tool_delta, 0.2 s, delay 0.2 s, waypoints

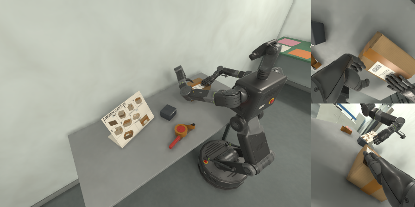R 500 1020 1347, -31 93 -19, -79 -37 -49, 30, tips 55 104 74, 27 144 96, 4 154 102, -18 145 97, -41 125 83. L 284 893 1241, 89 44 14, 40 -88 24, 33, tips 15 -23 124, 21 -71 125, 4 -71 125, -13 -72 121, -28 -74 110. Base. Camera 1876, -5 67 74, 100 8 0

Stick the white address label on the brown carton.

R500499502502500500497t499500500i500500500m499496505r500499501l500500500 L493503485500500500510t500507500i500493500m500493500r500493500l500493500 B500501500
